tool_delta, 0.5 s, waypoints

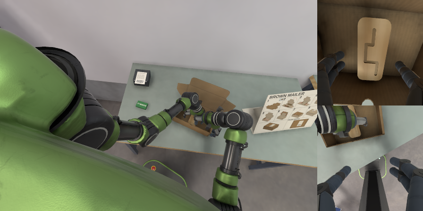R 240 729 248, 0 100 3, 83 2 -56, 80, tips 0 -49 146, 12 48 146, -12 48 146. L 238 927 379, 0 100 0, 89 0 -46, 104, tips 0 62 145, 12 -60 147, -12 -60 147. Base. Camera 969, 0 89 46, 100 0 0

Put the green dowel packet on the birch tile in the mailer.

R500500500500500500501t500500500i500500500m500500500 L499490429500500499501t500500500i500499500m500499500 B500500500
